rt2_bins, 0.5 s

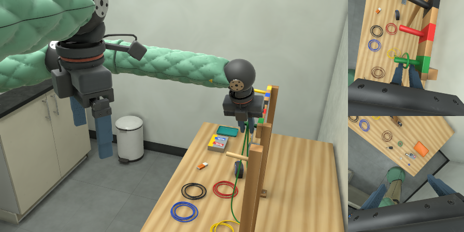R 497 -407 1522, 0 0 -100, 0 -100 0, 110. L 1028 -250 1298, 36 9 -93, 57 -81 14, 17. Camera 357 -880 1799, 48 75 -46, 84 -54 0

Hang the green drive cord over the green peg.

0 128 128 128 128 128 128 0 111 128 166 128 128 128 123
